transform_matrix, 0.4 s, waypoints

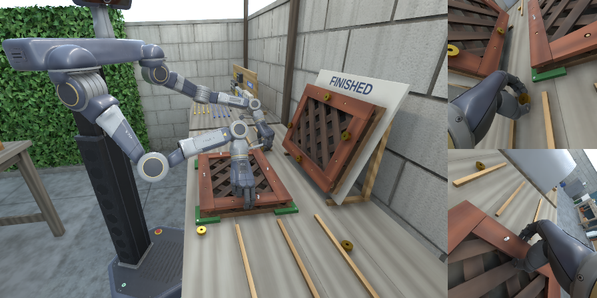R 556 -144 52, -4 0 -100, 36 -93 -1, 46, tips 15 14 125, 24 76 126, 6 75 126, -10 43 56, -22 42 51. L 584 348 21, 0 0 -100, -68 74 0, 23, tips 15 -28 124, 23 -65 125, 6 -66 125, -10 -40 63, -21 -39 56. Base. Camera 638 -739 536, -22 87 -43, 97 23 -4
right matrix: 0.934 0.355 -0.038 0.556 0.355 -0.935 -0.002 -0.144 -0.036 -0.011 -0.999 0.052; gripper: 0.046; thumb: 0.015 0.014 0.125; index: 0.024 0.076 0.126; middle: 0.006 0.075 0.126; ring: -0.010 0.043 0.056; little: -0.022 0.042 0.051
left matrix: -0.736 -0.677 0.003 0.584 -0.677 0.736 0.002 0.348 -0.004 0.000 -1.000 0.021; gripper: 0.023; thumb: 0.015 -0.028 0.124; index: 0.023 -0.065 0.125; middle: 0.006 -0.066 0.125; ring: -0.010 -0.040 0.063; little: -0.021 -0.039 0.056
base: 0.000 0.000 0.000

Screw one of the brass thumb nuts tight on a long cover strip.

right matrix: 0.934 0.355 -0.038 0.557 0.355 -0.935 -0.002 -0.144 -0.036 -0.011 -0.999 0.052; gripper: 0.055; thumb: 0.015 0.009 0.125; index: 0.024 0.081 0.126; middle: 0.006 0.081 0.126; ring: -0.011 0.042 0.057
left matrix: -0.738 -0.675 0.000 0.580 -0.675 0.738 0.004 0.341 -0.003 0.003 -1.000 0.077; gripper: 0.008; thumb: 0.016 -0.040 0.121; index: 0.022 -0.059 0.123; middle: 0.006 -0.059 0.123; ring: -0.010 -0.040 0.060; little: -0.021 -0.039 0.054
base: 0.000 0.000 0.001
